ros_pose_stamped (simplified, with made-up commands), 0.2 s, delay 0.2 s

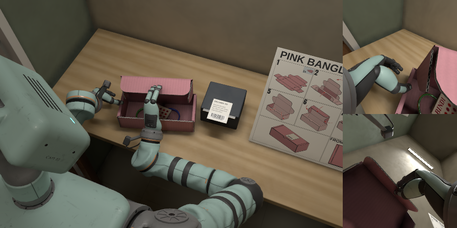R 493 -6 932, 98 19 -10, 9 2 100, 0, tips 12 38 104, 18 48 106, 2 48 107. L 476 137 841, 49 -48 -72, -42 -86 29, 40, tips 15 -13 104, 18 -66 105, 4 -66 105. Base. Camera -44 -327 1743, 49 26 -83, 40 -92 -5
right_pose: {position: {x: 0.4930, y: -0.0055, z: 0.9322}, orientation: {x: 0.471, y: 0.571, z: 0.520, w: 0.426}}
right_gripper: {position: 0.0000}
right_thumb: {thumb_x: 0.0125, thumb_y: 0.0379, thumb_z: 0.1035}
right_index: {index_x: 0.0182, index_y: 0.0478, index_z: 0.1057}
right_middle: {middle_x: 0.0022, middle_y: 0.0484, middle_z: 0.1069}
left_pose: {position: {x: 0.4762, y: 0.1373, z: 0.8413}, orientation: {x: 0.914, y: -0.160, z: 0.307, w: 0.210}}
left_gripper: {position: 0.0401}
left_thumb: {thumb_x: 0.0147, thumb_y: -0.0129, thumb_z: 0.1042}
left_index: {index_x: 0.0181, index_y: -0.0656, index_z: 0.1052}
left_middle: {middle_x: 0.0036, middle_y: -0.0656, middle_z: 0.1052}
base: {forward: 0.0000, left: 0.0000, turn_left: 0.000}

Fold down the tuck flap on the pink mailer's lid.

right_pose: {position: {x: 0.4951, y: -0.0045, z: 0.9293}, orientation: {x: 0.474, y: 0.573, z: 0.517, w: 0.424}}
right_thumb: {thumb_x: 0.0133, thumb_y: 0.0531, thumb_z: 0.0964}
right_index: {index_x: 0.0172, index_y: 0.0379, index_z: 0.1017}
right_middle: {middle_x: 0.0036, middle_y: 0.0415, middle_z: 0.1041}
left_pose: {position: {x: 0.4771, y: 0.1371, z: 0.8339}, orientation: {x: 0.917, y: -0.164, z: 0.304, w: 0.202}}
left_gripper: {position: 0.0249}
left_thumb: {thumb_x: -0.0004, thumb_y: -0.0169, thumb_z: 0.1032}
left_index: {index_x: 0.0181, index_y: -0.0655, index_z: 0.1052}
base: {forward: 0.0002, left: -0.0001, turn_left: 0.000}
